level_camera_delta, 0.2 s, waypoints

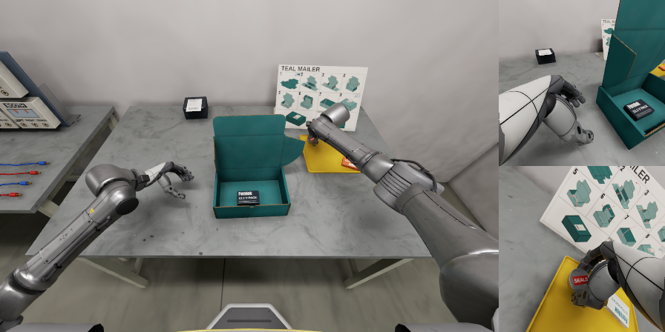R 302 627 708, 0 100 0, 9 0 100, 47, tips 14 20 134, 26 83 135, 7 83 135, -11 44 62. L -220 565 395, 57 82 -4, -6 0 -100, 60, tips 12 -13 134, 25 -89 136, 6 -89 135, -12 -89 131. Base. Head 0 49. Camera 669, 0 76 65, 100 0 0

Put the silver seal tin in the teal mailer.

R512444437501499499486t501515497i499493499m500490498r499502498 L501499499500500500501t500500500i500500500m500500500r500500499 B500500500 E500500
